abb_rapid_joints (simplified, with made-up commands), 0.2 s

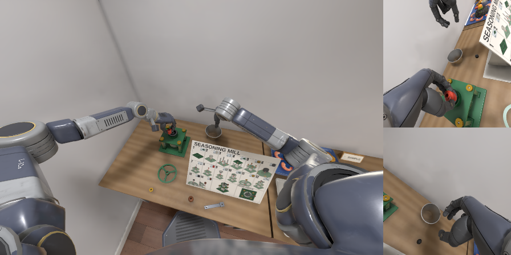R joints 51 58 -83 104 26 -88 66, 523 -220 291, 0 0 -100, 93 -37 0, 32, tips 15 23 124, 24 70 125, 6 70 126, -10 40 66, -21 39 60. L joints 27 81 -107 71 106 -38 -31, 557 39 236, -1 1 -100, -43 90 1, 16, tips 15 -30 124, 24 -60 126, 7 -61 125, -10 -43 56, -22 -42 51. Torso joints 821. Base. Camera 109 -13 815, 61 -10 -79, -17 -99 0
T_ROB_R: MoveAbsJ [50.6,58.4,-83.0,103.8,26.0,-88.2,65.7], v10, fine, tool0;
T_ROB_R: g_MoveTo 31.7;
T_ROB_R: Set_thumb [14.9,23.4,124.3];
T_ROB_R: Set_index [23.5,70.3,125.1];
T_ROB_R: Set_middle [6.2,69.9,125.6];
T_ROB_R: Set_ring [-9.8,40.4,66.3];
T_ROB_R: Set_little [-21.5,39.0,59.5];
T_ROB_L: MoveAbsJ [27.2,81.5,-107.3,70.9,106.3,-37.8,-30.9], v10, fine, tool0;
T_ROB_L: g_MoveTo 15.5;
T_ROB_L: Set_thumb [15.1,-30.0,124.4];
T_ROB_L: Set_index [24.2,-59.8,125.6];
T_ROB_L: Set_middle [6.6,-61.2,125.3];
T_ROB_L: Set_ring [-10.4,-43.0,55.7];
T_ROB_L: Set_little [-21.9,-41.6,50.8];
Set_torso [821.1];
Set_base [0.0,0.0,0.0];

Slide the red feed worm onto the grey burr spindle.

T_ROB_R: MoveAbsJ [50.7,58.2,-83.2,103.8,25.8,-88.0,65.7], v10, fine, tool0;
T_ROB_R: g_MoveTo 31.5;
T_ROB_R: Set_thumb [15.0,23.2,124.3];
T_ROB_R: Set_index [24.0,70.8,125.4];
T_ROB_R: Set_middle [6.3,69.8,125.6];
T_ROB_R: Set_ring [-9.8,40.4,65.8];
T_ROB_R: Set_little [-21.2,39.1,59.0];
T_ROB_L: MoveAbsJ [23.0,84.3,-107.3,66.5,105.0,-36.8,-21.6], v300, fine, tool0;
T_ROB_L: g_MoveTo 0.8;
T_ROB_L: Set_thumb [16.2,-42.1,121.3];
T_ROB_L: Set_index [22.8,-53.8,123.6];
T_ROB_L: Set_middle [6.3,-55.5,123.2];
T_ROB_L: Set_ring [-10.1,-42.5,55.8];
T_ROB_L: Set_little [-21.4,-41.2,51.5];
Set_torso [823.0];
Set_base [0.1,0.0,0.0];
